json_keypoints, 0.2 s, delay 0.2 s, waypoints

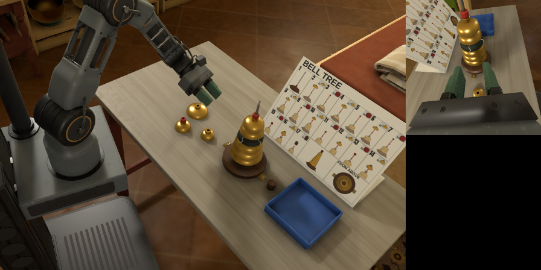R 499 27 939, 41 -81 -42, -89 -46 1, 36. Base. Camera 54 -736 1734, 33 58 -74, 91 -41 8
{"arm": {"points": [449.0, 123.8, 989.7, 523.6, 40.0, 938.8, 473.9, 14.2, 939.1]}, "base": [0.0, 0.0, 0.000]}

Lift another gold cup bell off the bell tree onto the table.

{"arm": {"points": [497.5, 51.5, 1025.2, 568.8, -35.3, 974.7, 518.2, -59.0, 974.9]}}
